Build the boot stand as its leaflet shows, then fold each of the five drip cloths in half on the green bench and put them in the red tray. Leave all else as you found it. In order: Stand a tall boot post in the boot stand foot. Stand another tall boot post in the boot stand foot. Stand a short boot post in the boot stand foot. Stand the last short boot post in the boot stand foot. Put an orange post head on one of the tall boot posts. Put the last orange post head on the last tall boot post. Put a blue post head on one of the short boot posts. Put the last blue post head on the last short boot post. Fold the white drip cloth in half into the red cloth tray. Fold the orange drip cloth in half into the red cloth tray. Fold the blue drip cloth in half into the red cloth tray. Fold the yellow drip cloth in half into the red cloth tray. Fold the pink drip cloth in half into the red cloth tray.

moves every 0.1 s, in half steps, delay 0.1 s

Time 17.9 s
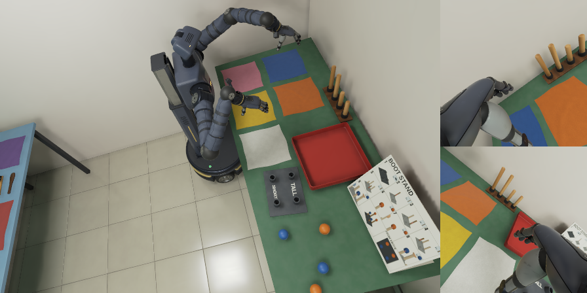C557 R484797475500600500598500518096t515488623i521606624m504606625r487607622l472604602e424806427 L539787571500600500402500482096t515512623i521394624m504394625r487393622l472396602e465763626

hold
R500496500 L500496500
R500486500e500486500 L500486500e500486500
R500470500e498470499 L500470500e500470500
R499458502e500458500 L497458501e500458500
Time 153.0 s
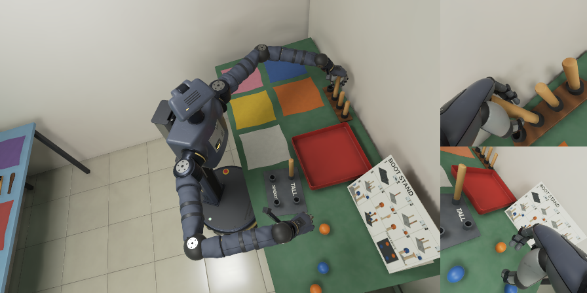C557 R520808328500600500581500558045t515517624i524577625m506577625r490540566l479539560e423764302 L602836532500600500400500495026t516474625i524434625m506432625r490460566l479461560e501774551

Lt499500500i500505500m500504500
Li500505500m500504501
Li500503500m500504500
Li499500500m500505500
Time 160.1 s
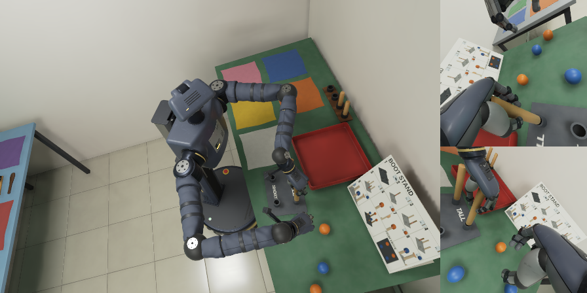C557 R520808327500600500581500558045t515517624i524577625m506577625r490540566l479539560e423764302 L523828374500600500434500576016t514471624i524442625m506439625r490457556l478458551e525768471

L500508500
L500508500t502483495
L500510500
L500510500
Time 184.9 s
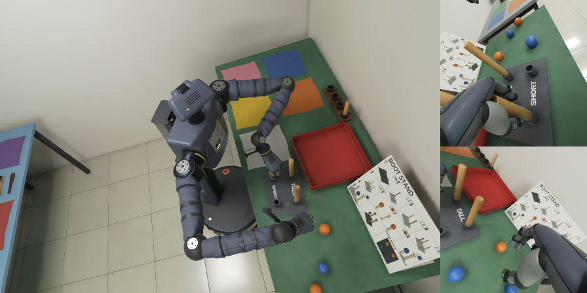C557 R520808328500600500581500558045t515517624i524577625m506577625r490540566l479539560e423764302 L497847408500600501445500584016t515470625i524439626m507439624r490457556l478459551e526782496

L500512500
L498510499
L498510499
L500512500
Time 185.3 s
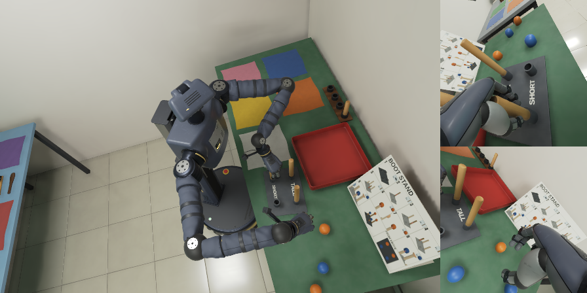C557 R520808328500600500581500558045t515517624i524577625m506577625r490540566l479539560e423764302 L497849408500600501445500584016t515470625i524439626m507439624r490457556l478459551e526784496

L500512500
L500510500
L500510500
L500512500
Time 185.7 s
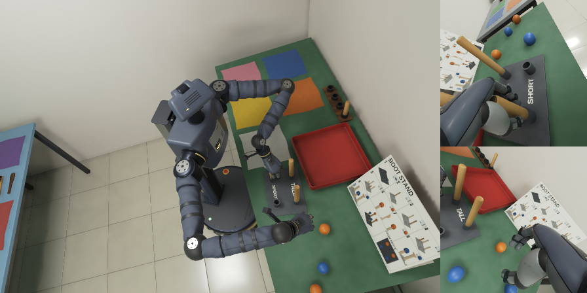C557 R520808328500600500581500558045t515517624i524577625m506577625r490540566l479539560e423764302 L497852408500600501445500584016t515470625i524439626m507439624r490457556l478459551e526786496

L500512500t502488497
L500500500t503486496m499506497
Lt503484495i498508497
hold
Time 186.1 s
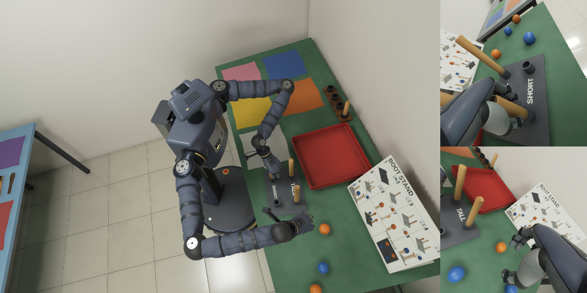C557 R519807328500600500581500558045t515517624i524577625m506577625r490540566l479539560e423764302 L497852408500600500445500584016t515471625i524439625m506440624r490457556l478459551e526786496

hold
hold
hold
Lt501486496
L499500502t500493498i499504499m500503499
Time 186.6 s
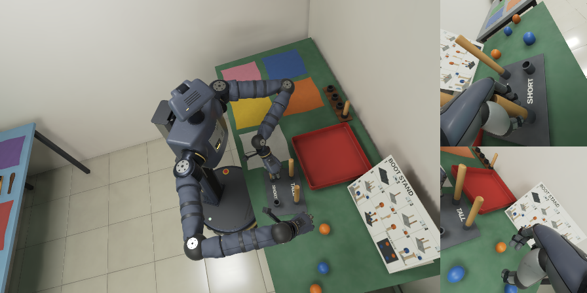C557 R520808328500600500581500558045t515517624i524577625m506577625r490540566l479539560e423764302 L497852408500600501445500584016t516470624i524439625m506440624r490457556l478459551e526786496

Lt500501500i500499500m500499500
Lt500501500i500498500m500498500
Lt500502500i500497500m500497500
Lt500503500i500496500m500496500
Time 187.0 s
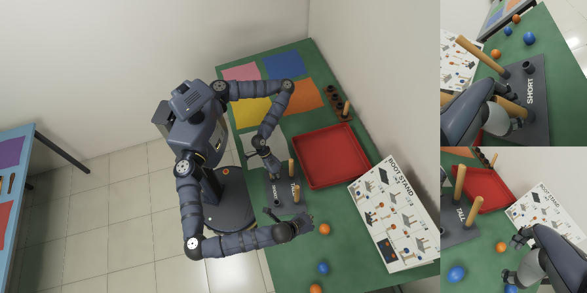C557 R520808327500600500581500558045t515517624i524577625m506577625r490540566l479539560e423764302 L497852408500600501445500584018t516472624i524438625m505439624r490457556l478459551e526786496

Lt500509500i500490500m500490501r500502502l500501501
Lt500510500i500488500m500488501r500501504l500501503
Lr500503505l501503504
Lm501495501r500501506l501501506
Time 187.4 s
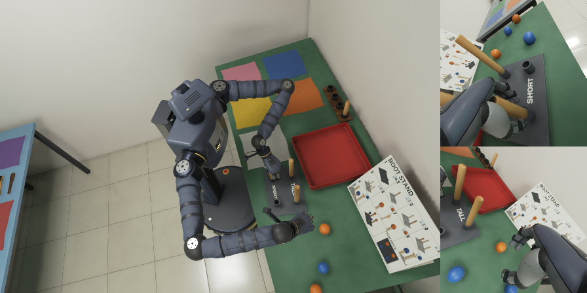C557 R520808327500600500581500558045t515517624i524577625m506577625r490540566l479539560e423764302 L497853408500600501445500584031t516477625i524431625m506432624r490458557l478459551e526786496

Lm501498501l500500504
Lr500500504l500500503
Lm500499500l500500502
Lr500500502
